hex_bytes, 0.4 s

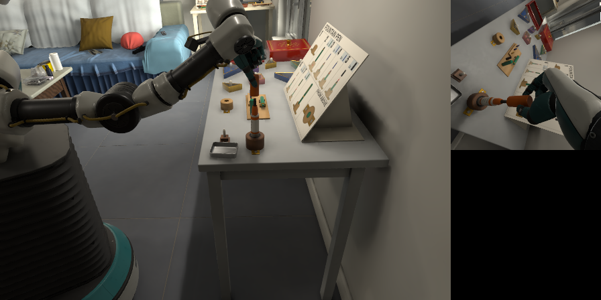R 60 293 770, 38 92 -2, 4 0 100, 8, tips 16 30 124, 15 63 125, 6 45 63, -10 42 56, -22 41 51. Base. Camera 506, -3 56 83, 100 6 0

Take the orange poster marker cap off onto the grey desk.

84F8987E27CE7EC7C5FFF7FB7D08247F3833825800800800800800800800800800800800800
